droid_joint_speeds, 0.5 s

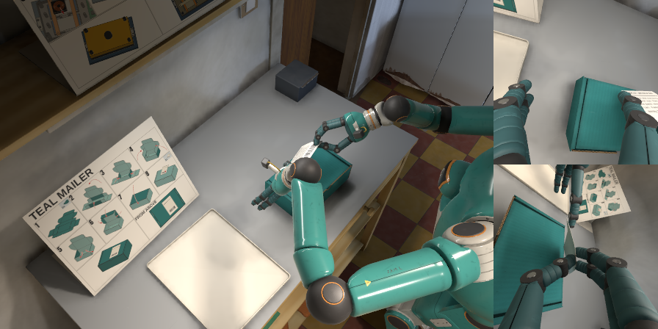R joints 59 22 -33 116 32 -70 52, 518 90 1017, 59 67 -46, 64 -4 77, 0, tips 0 -7 143, 12 5 145, -12 5 145. L joints 67 78 -45 114 -109 68 -29, 548 267 970, 50 -15 -85, 7 -98 21, 126, tips 0 74 145, 12 -73 147, -12 -73 147. Torso joints 457. Base. Camera 137 852 2008, 40 -46 -80, -76 -64 -1

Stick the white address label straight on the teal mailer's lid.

[0.01, -0.02, -0.01, 0.00, -0.02, -0.01, 0.01, 1.00, 0.000, 0.000, 0.000, 0.000, 0.000, 0.000, 0.000, 0.000, 0.000, 0.00, 0.00, 0.00, 0.00, 0.00, 0.00, 0.00, 0.00, 0.000, 0.000, 0.000, 0.000, 0.000, 0.000, 0.000, 0.000, 0.000, 0.000, 0.000, 0.000, 0.000]
